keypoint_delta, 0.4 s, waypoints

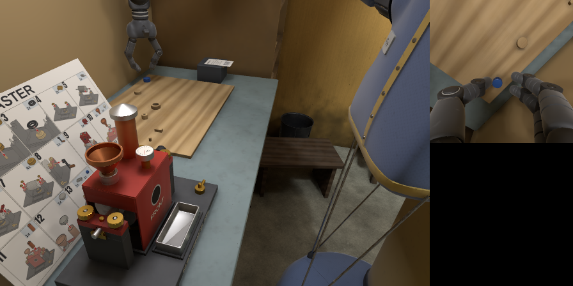R -274 401 1181, -2 100 -1, -93 -2 -38, 37, tips 0 -30 177, 15 29 178, -15 29 178. Camera 1293, 1 55 84, 100 -3 0

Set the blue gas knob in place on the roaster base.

R494527526503501501493500501t500500500i500500500m500501500
